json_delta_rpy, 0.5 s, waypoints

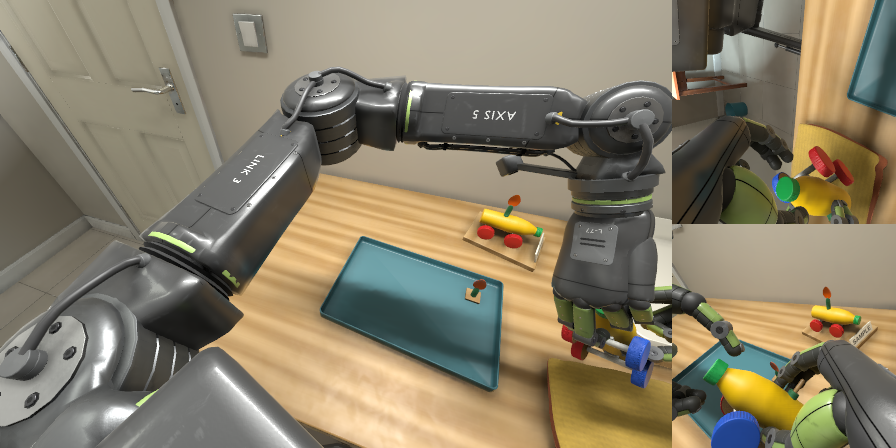R 461 -150 980, -41 65 -64, 85 52 -1, 34, tips 15 21 124, 24 71 125, 7 70 125, -10 43 56, -22 42 51. L 428 -101 1034, 30 -60 -75, 91 -5 40, 46, tips 15 -16 124, 24 -77 125, 7 -77 125, -10 -40 66, -22 -39 60. Base. Camera 89 49 1350, 57 44 -69, 61 -79 0

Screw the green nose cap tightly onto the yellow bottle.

{"right": {"position": {"x": 0.1, "y": -0.2, "z": 0.0}, "grip": 0.20, "thumb": {"thumb_x": 2.4, "thumb_y": 28.9, "thumb_z": -8.9}, "index": {"index_x": -2.5, "index_y": -14.1, "index_z": -3.3}, "middle": {"middle_x": -0.9, "middle_y": -13.1, "middle_z": -4.2}, "ring": {"ring_x": -0.2, "ring_y": -0.6, "ring_z": -0.2}, "little": {"little_x": 0.3, "little_y": 0.1, "little_z": 0.0}}, "left": {"position": {"x": 2.0, "y": -0.7, "z": 2.8}, "rotation": {"roll": 3.9, "pitch": -1.0, "yaw": 1.2}, "grip": 0.38, "thumb": {"thumb_x": 0.0, "thumb_y": -5.0, "thumb_z": 0.0}, "index": {"index_x": 0.0, "index_y": 5.0, "index_z": 0.0}, "middle": {"middle_x": 0.0, "middle_y": 4.0, "middle_z": 0.0}, "ring": {"ring_x": -0.3, "ring_y": 0.0, "ring_z": -0.1}, "little": {"little_x": 0.2, "little_y": 0.0, "little_z": 0.1}}, "base": {"forward": -0.1, "left": 0.0, "turn_left": 0.0}}
